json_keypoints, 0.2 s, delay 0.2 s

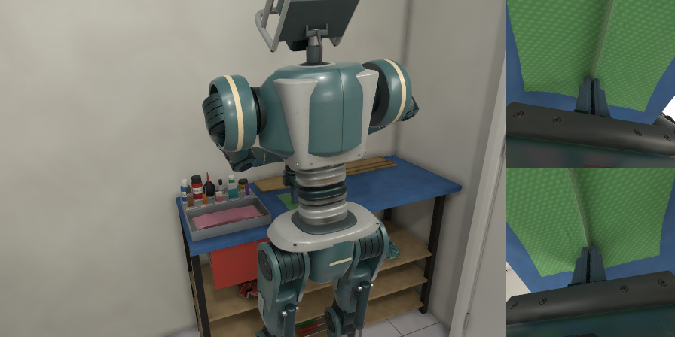R 414 -289 20, -1 1 -100, 100 -1 -1, 2. L 418 -119 20, 0 -1 -100, -100 2 0, 2. Base. Camera -747 416 685, 88 -28 -37, -32 -94 -6
{"right": {"points": [415.3, -290.1, 139.7, 402.9, -289.2, 19.8, 425.1, -289.4, 19.6]}, "left": {"points": [417.5, -118.3, 139.8, 406.4, -119.0, 19.8, 428.6, -119.4, 19.8]}, "base": [0.0, 0.0, 0.000]}

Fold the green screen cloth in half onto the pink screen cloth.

{"right": {"points": [416.0, -290.5, 174.5, 404.8, -289.8, 54.6, 424.8, -290.0, 54.4]}, "left": {"points": [418.2, -118.2, 174.9, 408.3, -118.8, 54.9, 428.3, -119.1, 54.9]}, "base": [0.0, -0.1, 0.000]}
